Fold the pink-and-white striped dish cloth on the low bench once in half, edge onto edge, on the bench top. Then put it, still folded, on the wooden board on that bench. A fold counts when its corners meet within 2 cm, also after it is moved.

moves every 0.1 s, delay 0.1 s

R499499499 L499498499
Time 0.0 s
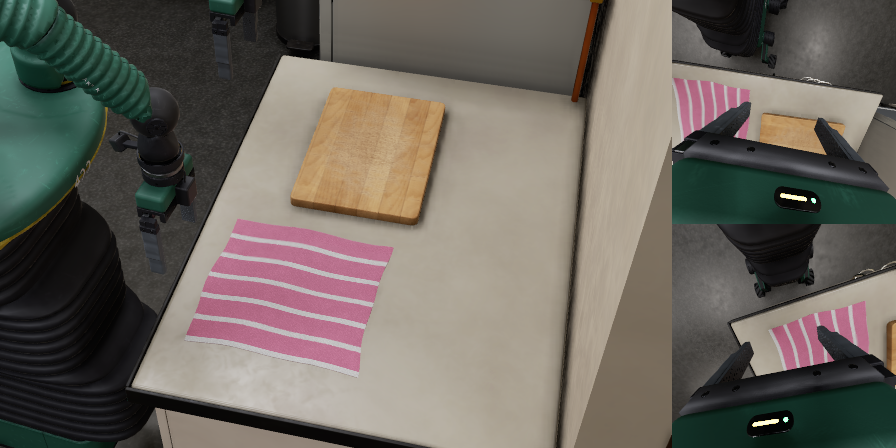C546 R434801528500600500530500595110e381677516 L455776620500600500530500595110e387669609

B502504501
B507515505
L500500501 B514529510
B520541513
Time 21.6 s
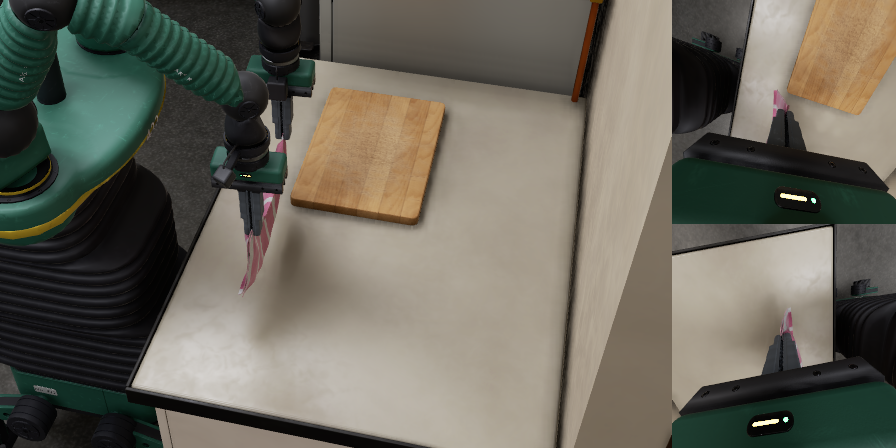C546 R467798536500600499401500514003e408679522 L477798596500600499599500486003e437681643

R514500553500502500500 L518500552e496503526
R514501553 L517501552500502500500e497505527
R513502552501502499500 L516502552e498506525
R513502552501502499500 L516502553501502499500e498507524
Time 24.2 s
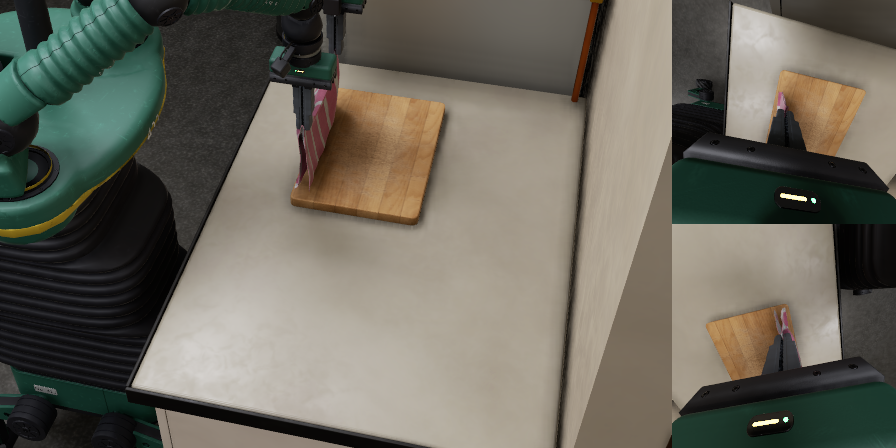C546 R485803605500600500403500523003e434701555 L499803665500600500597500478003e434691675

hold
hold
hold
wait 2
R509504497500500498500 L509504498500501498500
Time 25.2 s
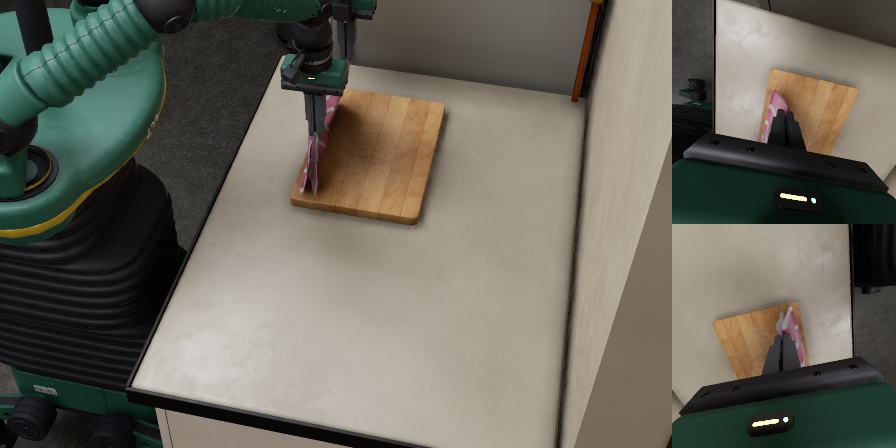C546 R492807604503600499403504522003e437706556 L506807663504600499597496477003e439696676

R535528492499500493500 L534528493499500493500e524529503
R533531493499500493500 L533531493499500492500e523530501
R531533492499500492500 L531532492499500492500
R528531492498500493500e509534505 L528530492499500493500
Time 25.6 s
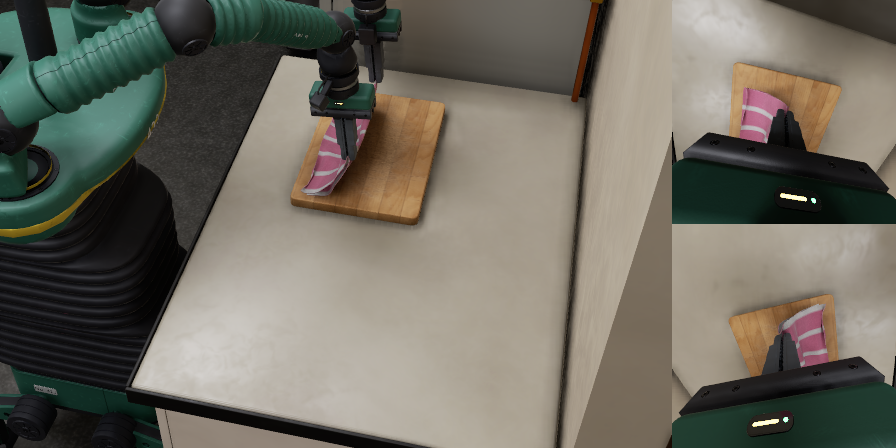C546 R507820601512599497403512522003e443718560 L521820661512599497597487477003e449708677

R525527494499500494500e509535503 L525526493499500494500
R521522495e507534502 L521522495
R517518495500500497500e506532501 L517517495500500497500
R513513496e505530502 L514512496
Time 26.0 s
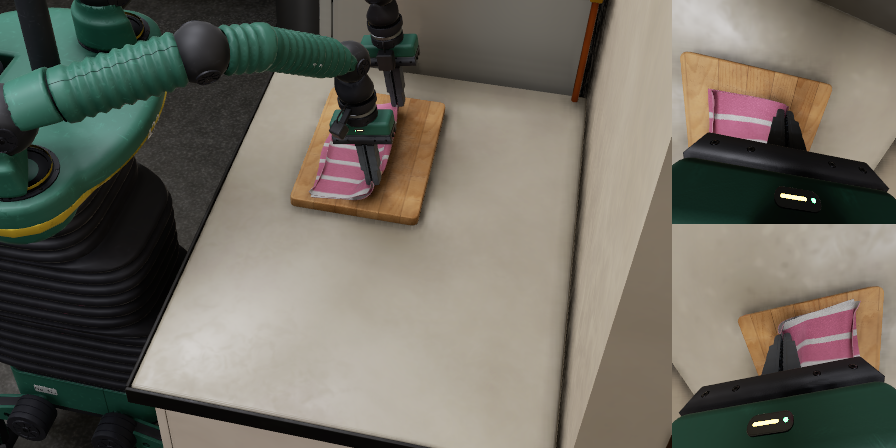C546 R517831599519598495404519522003e447732561 L531831659519598495596481477003e457720675

R510509496e503526502 L510508497
R505504497 L505504498
R501501498 L501500499
hold
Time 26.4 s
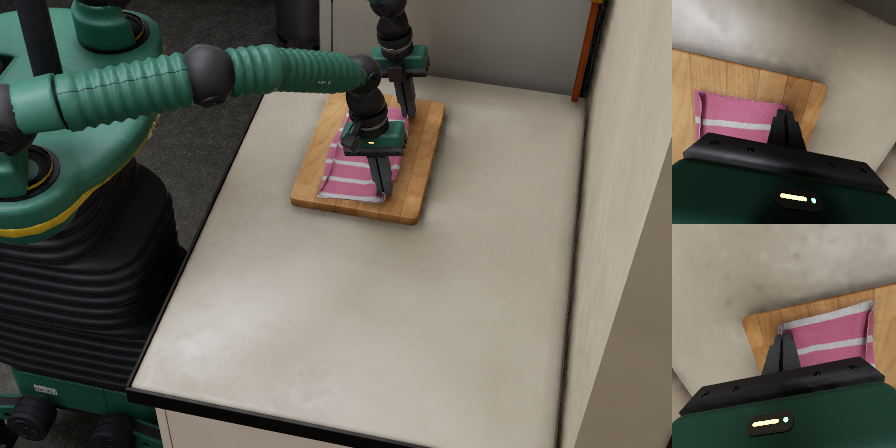C546 R523837598520598495405520522003e448742561 L537837657520598495595479477003e460725673

hold
hold
R501497499500500500511 L501497499500500500510
R502497498500500500524 L503497498500500500523
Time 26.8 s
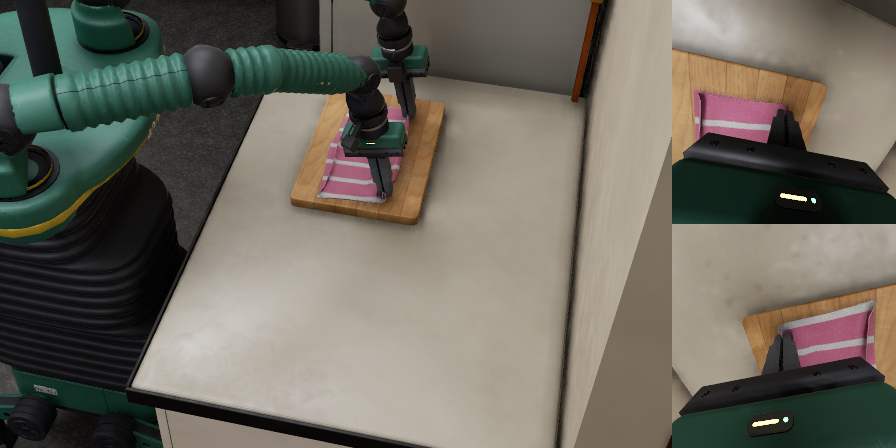C546 R523838598520598495405521522003e448742561 L537837657521598495595479477003e460725673

R503497498 L504497498
R502496498 L503496498
R498491499 L499491499
R494485501 L494485501
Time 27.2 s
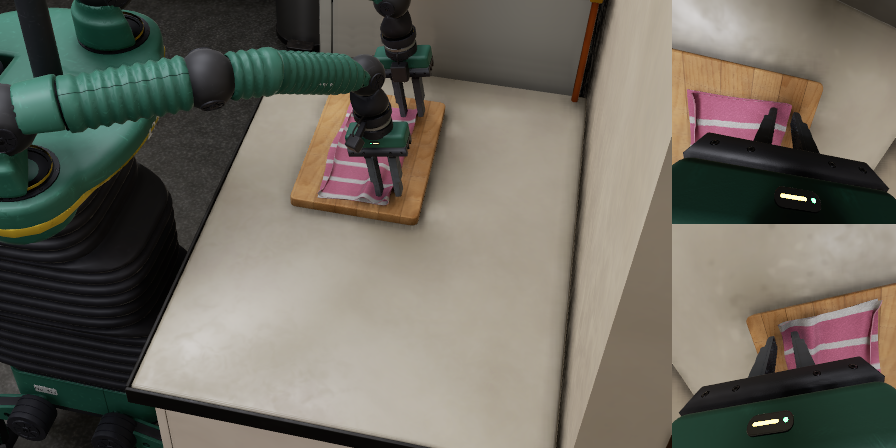C546 R525837597520598495405521522027e448744562 L539837657520598495595479477026e461726673

R488480502 L488480502
R482477503500500500511 L482477503500500500512
R473475504501500502500 L474475505500500502500
R466473506501500504520e495467489 L467473507501500504518
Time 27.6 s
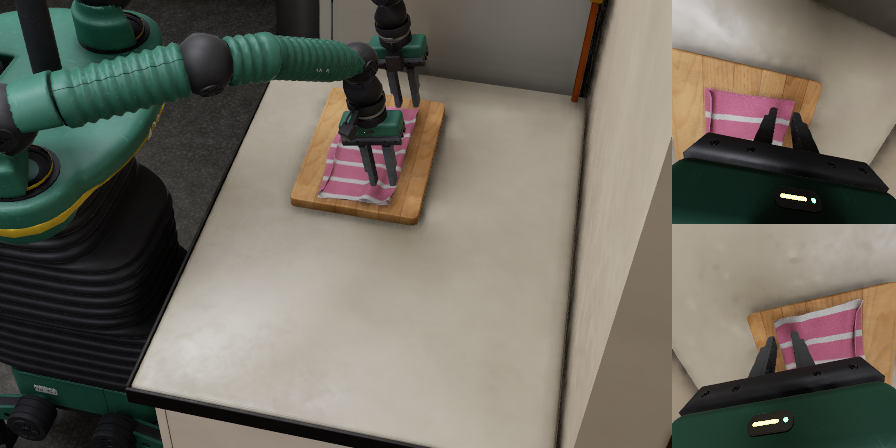C546 R521830598520598495405521522029e447733559 L535830658521598495595479478031e457719674

R460473508501500505500e493468491 L460473508501500505500
R456475509501500506512e492471492 L456474509501500506512
R453477510501500507500 L454476510501500507500
R453478510502500508511 L454478510502500507511
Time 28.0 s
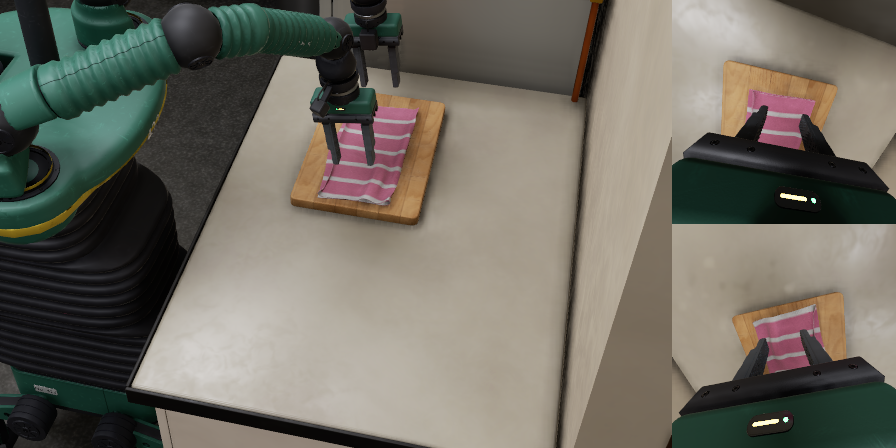C546 R508821601516599497404516522055e444718555 L522821661516599496596484477056e447705677

R453479510502500508500 L453480510502500508500
R454481510502500507508 L454481510501500507508
R458484509501500506500 L459483509501500506500e476485503
R465487508501500505500 L466486507501500506500
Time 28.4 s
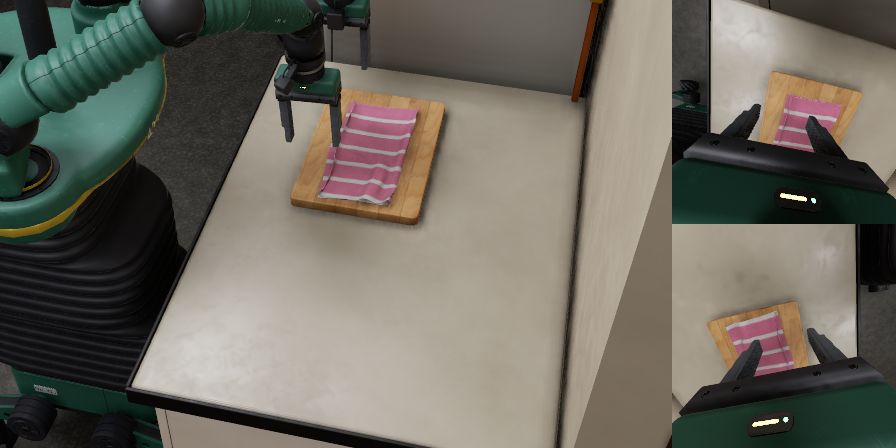C546 R486811606505600499403505523080e439706552 L500811666505600499597495477081e436694677

R479492505500500504500 L480492504
hold
L499499499
hold
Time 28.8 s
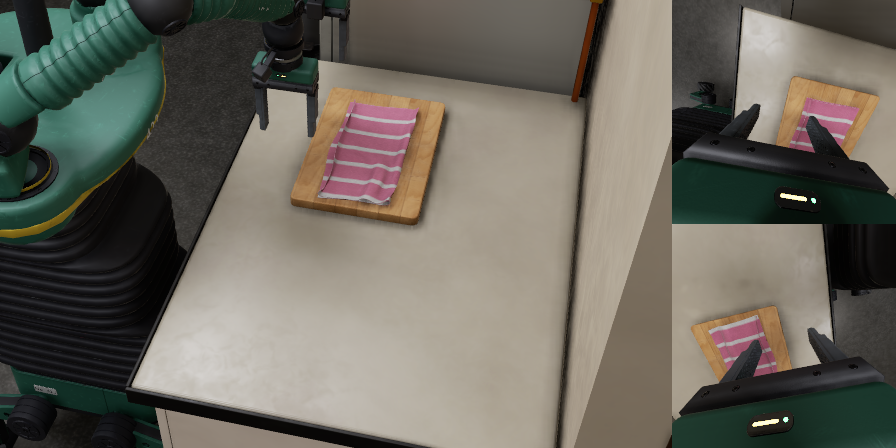C546 R477808608501600499403501523080e436703552 L491808668500600500597500477081e430691677

hold
R498498499
hold
hold
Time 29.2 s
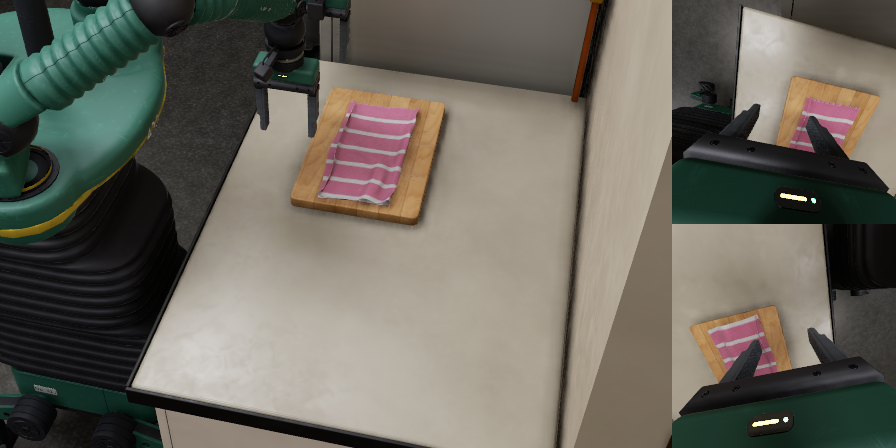C546 R477808609500600499403500523080e436703552 L491808668500600500597500477081e430691677

hold
hold
hold
hold
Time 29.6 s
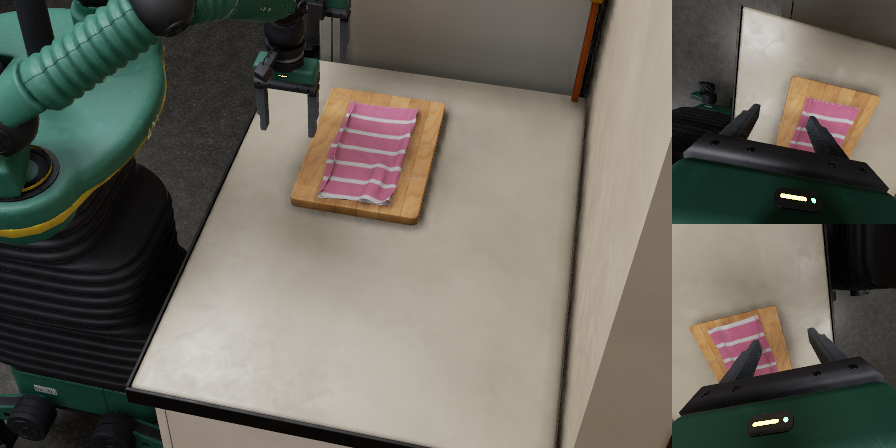C546 R477808608500600499403500523080e437703552 L491808668500600500597500477081e430691677

hold
hold
hold
hold
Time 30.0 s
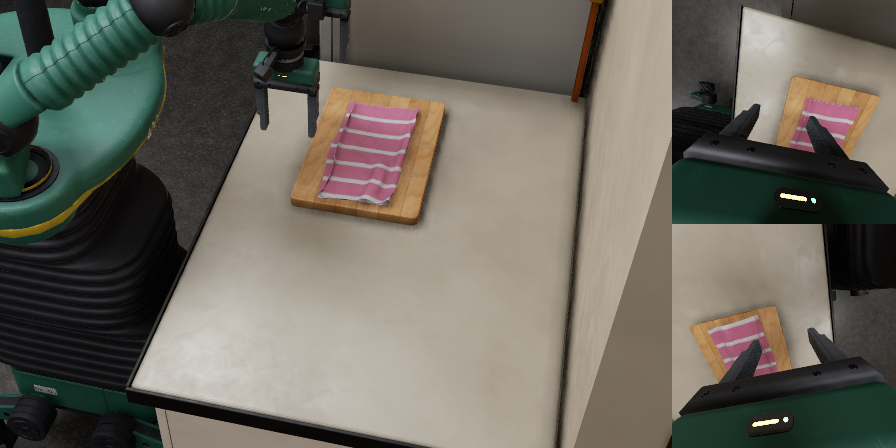C546 R477808608500600499403500523080e437703552 L491808668500600500597500477081e430691677

done
